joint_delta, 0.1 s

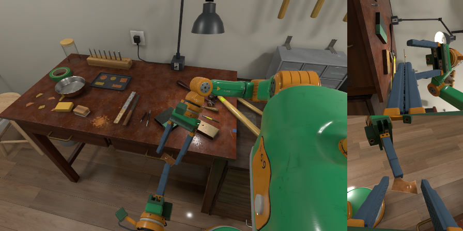R joints -6 50 2 124 -98 71 -42, 330 -134 135, 29 65 -70, 92 -40 1, 59. L joints 20 13 -41 65 -58 61 -19, 327 -99 115, 0 -100 -1, -1 -1 100, 0. Torso joints 795. Camera 234 168 644, 17 -67 -73, -97 -23 -2

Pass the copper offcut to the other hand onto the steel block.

R493493493491491491487500 L500500500500500500500501
